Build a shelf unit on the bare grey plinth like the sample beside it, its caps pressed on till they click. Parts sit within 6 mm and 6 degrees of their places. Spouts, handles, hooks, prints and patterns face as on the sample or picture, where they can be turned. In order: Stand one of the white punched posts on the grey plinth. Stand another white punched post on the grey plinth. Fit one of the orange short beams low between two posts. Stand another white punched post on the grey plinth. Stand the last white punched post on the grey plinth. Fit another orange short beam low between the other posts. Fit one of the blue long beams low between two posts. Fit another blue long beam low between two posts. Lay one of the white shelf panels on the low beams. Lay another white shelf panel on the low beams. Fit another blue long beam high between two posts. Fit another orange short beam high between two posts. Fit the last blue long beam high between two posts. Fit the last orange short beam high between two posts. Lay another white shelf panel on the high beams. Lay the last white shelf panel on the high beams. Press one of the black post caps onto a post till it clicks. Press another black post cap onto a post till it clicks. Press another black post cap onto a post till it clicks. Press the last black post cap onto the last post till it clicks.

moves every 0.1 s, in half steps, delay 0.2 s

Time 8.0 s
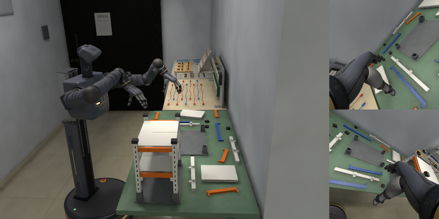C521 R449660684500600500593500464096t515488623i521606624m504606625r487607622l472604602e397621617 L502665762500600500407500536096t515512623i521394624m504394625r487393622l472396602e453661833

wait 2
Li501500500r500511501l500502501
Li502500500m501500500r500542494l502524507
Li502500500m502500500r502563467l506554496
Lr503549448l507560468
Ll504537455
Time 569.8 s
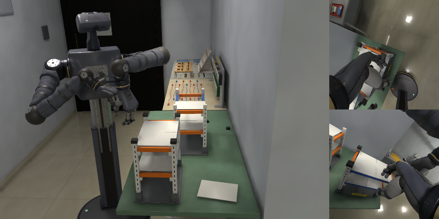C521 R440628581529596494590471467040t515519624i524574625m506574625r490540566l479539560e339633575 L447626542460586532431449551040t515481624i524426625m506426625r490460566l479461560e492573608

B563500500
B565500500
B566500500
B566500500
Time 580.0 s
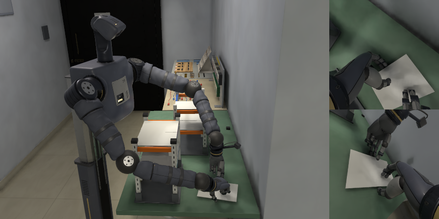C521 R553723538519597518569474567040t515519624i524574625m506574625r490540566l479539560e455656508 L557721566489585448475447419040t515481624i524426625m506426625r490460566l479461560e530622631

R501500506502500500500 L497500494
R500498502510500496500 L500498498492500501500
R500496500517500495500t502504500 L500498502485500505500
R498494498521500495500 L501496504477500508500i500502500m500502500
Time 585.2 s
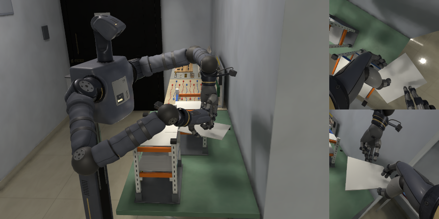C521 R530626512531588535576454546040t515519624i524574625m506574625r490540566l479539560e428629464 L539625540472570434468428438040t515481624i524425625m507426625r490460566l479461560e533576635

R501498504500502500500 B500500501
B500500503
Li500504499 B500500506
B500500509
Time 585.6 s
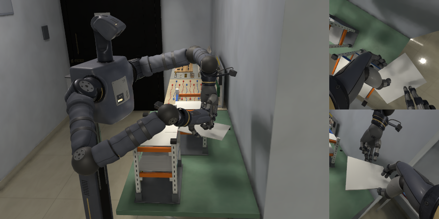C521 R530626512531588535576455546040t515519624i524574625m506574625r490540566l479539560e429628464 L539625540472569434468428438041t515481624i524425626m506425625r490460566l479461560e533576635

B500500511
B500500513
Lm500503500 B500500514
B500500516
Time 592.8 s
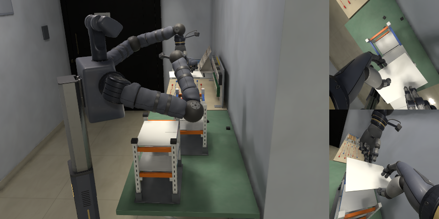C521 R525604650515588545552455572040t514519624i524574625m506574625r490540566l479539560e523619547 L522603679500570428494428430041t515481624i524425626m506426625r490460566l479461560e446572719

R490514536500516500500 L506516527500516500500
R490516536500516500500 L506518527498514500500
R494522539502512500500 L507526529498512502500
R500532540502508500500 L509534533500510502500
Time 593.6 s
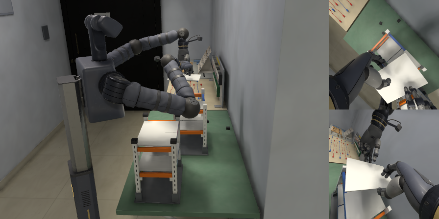C521 R523615665521588542564455563040t515519624i524574625m506574625r490540566l479539560e520623563 L525613694488570429483428432040t515481624i523426625m506425626r490460566l479461560e448579720

R520548535502492498500 L508550527498492500500e499516504
R519544531502490500500 L506546525498490500500
R521542529502490500500 L506542523500488500500
R519542531502490500500 L505544521500488500500
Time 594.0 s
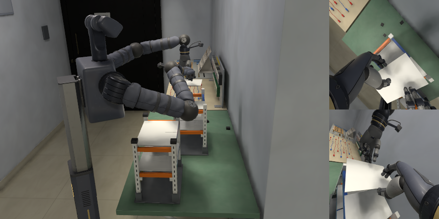C521 R527626673520588543559455566041t515519624i524574625m506574625r490540566l479539560e518627563 L528625702492569429487428432040t515481624i523426625m507426625r490460566l479461560e447583721

R519546531502490500500 L508546523500490500500m499503499
R520550533502490500500 L510550525500492500500i500504500
R517548530 L509550521
R509540521502498500500 L508544513498498502500m500503500
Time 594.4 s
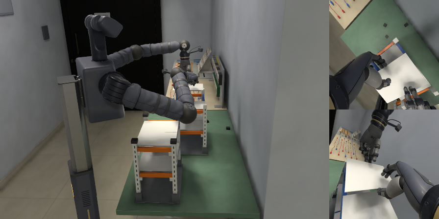C521 R531635679517588544555455570041t515519624i524574625m506574625r490540566l479539560e517630564 L530633708497570429491429431040t515481624i523426625m506426625r490460566l479461560e448587721

R504530512 L505532503
R501518506 L501520496500500500500i500504499
R498508502 L501510494
R498502502
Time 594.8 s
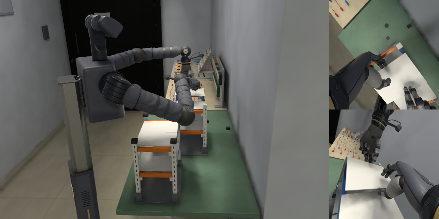C521 R533643682516588544554455571041t515519624i524574625m506574625r490540566l479539560e515633565 L531642711498570428493428431040t515481624i524426626m506426625r490460566l479461560e449591721

Lm500503500
Li500503500
Rt504509499
hold
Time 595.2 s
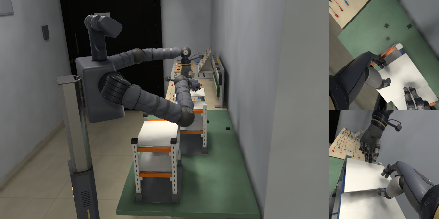C521 R533644682516588544554455571041t515519624i524574625m506574625r490540566l479539560e515634565 L532642711499570429493429430040t515481624i524426625m506426625r490460566l479461560e449591721

hold
hold
hold
hold
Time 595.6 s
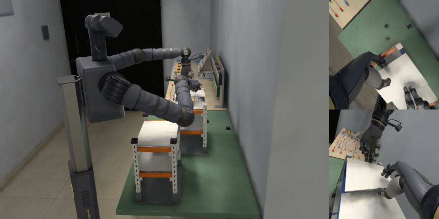C521 R533644682516588544554455571040t515519624i524574625m506574625r490540566l479539560e515634565 L532642711499570429493429430040t515481624i524426625m506425626r490460566l479461560e449591721

Lm499503499
R499498504500500500500 L499502494
R499500508496500501500 L500504498
R498504514494502501500 L498508502m500503499
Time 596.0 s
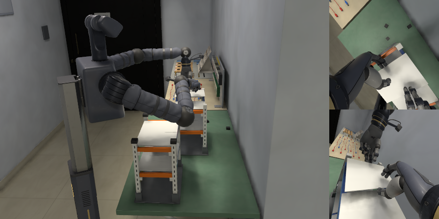C521 R533644682516588544554455571040t515519624i524574625m506574625r490540566l479539560e515633565 L532642711499570429493429430040t515481624i524426625m506425625r490460566l479461560e449591721

R499508520492502501500 L499514508496502501500
R498512525492500501500e500484528 L500518512
R500514524490500500500 L502520512496502503500
R499516518492502499500 L501520508i499504500
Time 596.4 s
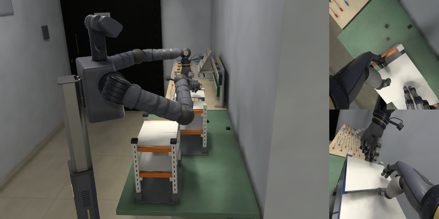C521 R533646685515591539554459573040t515519624i524574625m506574625r490540566l479539560e515631570 L532645714498569428492428431040t515481624i524426625m506426625r490460566l479461560e450593720

R500516512492502501500 L500520500
R499516506494500501500 L499516494m501503500
R499510504 L501510494i499504499
R496506503500500500500 L501506494
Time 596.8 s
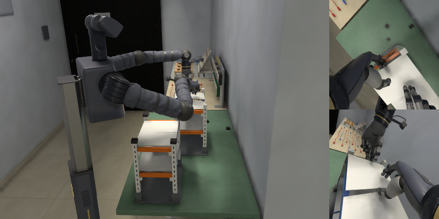C521 R533650688515593532555465576040t515519624i524574625m506574625r490540566l479539560e514630574 L532649716497569427492427432041t515481624i524425626m506426625r490460566l479461560e451595719

R498502502 L501504492m500502500
L501504492
Rt504508500
Lm500501500
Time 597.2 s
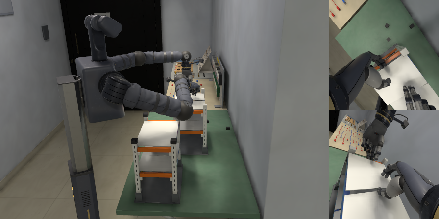C521 R533651688515594532555466576040t515520624i524574625m506574625r490540566l479539560e514630574 L532650716498569428492428431039t515481624i523426625m507427625r490460566l479461560e451595719

Li501503499
R501498504t504507499 L501500492i501503500m500500501
R501496504 L501496492
R499492504502502498500 L501494494498500498500
R498490502501502494500 L501494494497500494500m499501500
R496492503501500492500t505507499 L499496492499502492500
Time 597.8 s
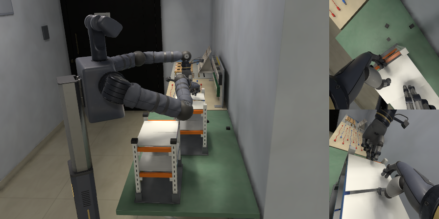C521 R533650688515594531555466576040t515519625i524574625m506574625r490540566l479539560e514630574 L532649716497569428492428431041t515481624i524425626m507425626r490460566l479461560e451595720

R496498503502500489500 L497500492499502492500
R496504503 L499506494499502494500i499504499m500503499
R498508502t504508499 L499510494
R500508502 L501510494m500503499
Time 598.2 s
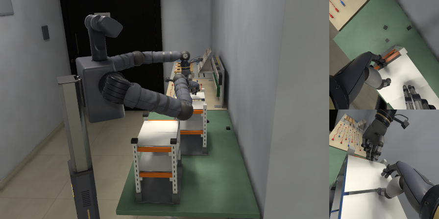C521 R533650688521593532553462576041t515518625i524574625m506574625r490540566l479539560e514630574 L532649716501569427487428432041t515481624i524425625m506424626r490460566l479461560e448596722

R500510502 L501510492e504496499
hold
Rt504507499
L501508494
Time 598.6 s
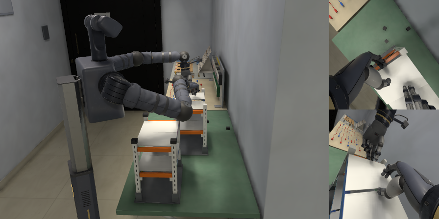C521 R533650687521592532553462576039t515520624i524574625m506574625r490540566l479539560e514631574 L532650716501569428487429431039t515481624i524426625m506427624r490460566l479461560e448595722

Rt504506499 Li500503500m500500501
hold
L501508494
R502506502t504505500 L502508498m500499501
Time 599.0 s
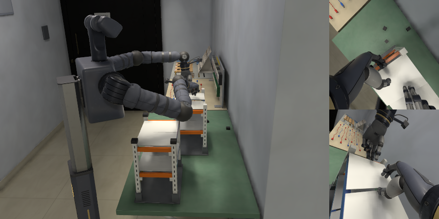C521 R533651687521593532553462576039t515520624i524574625m506574625r490540566l479539560e514631574 L532650716501569428487429431039t515481624i524426625m506427625r490460566l479461560e448595722

R502506500 L502508498
R502506498t503504500 L500508500i500502500m500498501
R502506498 L500506500i500501500m500497501
R501506496t502502500 L500506502m500496501
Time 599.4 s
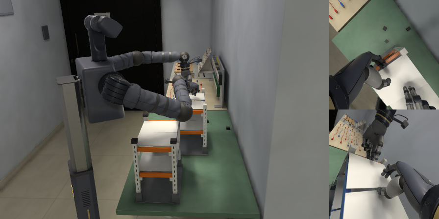C521 R533651687521593532553462576038t516522624i524574625m506574625r490540566l479539560e514631573 L532650716501569428487428431038t515481624i524427625m506428625r490460566l479461560e448595721

R501504494t501501500 L501504506m501495502
R501500492t501499500 L502502510i499500500m501494502
R503498491t500497500 L500500510i500498500
R501498496t499496500 Lm500494501
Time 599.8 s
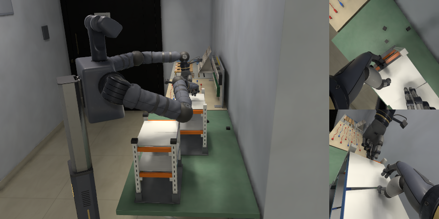C521 R533651685521592532553462576035t518525624i524574625m506574625r490540566l479539560e514632572 L532650717501569427487428432038t515481624i523428625m507428625r490460566l479461560e449595721

Rt498496500
Rt497496501
hold
R500496502t498497501 L500498502m500495500
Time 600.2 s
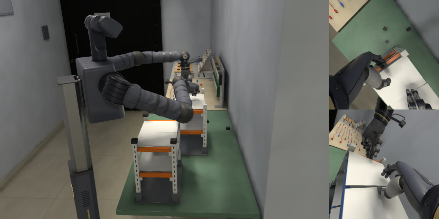C521 R533651685521592532553462576038t517521624i524574625m506574625r490540566l479539560e514632571 L532649718501568427487428432040t515481624i524426625m507426626r490460566l479461560e449595721

R501488504t498497500 L500486498
R501486508 L499482494
R500490512t500500499 L498490488m500502500
R501496516t501501500 L495498485m500504500
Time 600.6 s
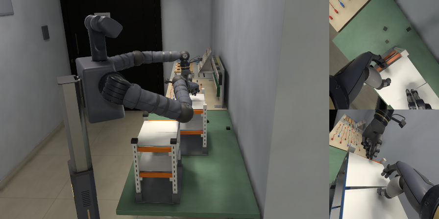C521 R533649686521592532553462576041t514518625i524574625m506574625r490540566l479539560e514631572 L532648718501568427487428432042t515481624i524426625m507422626r490460566l479461560e448594721

R501500518 L495500483
R501502516 L497502484
R500504514e498492512 L500504488
R501506508 L499506492
